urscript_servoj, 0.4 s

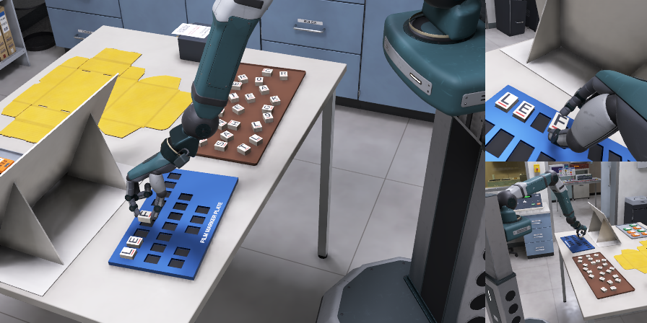R joints 2 70 89 -21 34, 697 13 46, 17 33 -93, 88 -47 0, 13, tips 15 26 124, 16 64 125, 7 45 62. Torso joints 788. Base. Camera 689 1049 937, -16 -78 -61, -97 23 -5
servoj([0.0298, 1.2239, 1.5475, -0.3620, 0.5915])
rq_move(220)
set_thumb([0.015, 0.026, 0.124])
set_index([0.016, 0.064, 0.125])
set_middle([0.007, 0.045, 0.062])
set_torso([0.788])
set_base([0.000, 0.000, 0.0000])

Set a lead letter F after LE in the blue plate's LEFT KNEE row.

servoj([-0.0050, 1.2625, 1.4747, -0.3392, 0.5969])
rq_move(255)
set_thumb([0.016, 0.039, 0.121])
set_index([0.017, 0.052, 0.121])
set_base([0.000, 0.000, -0.0002])
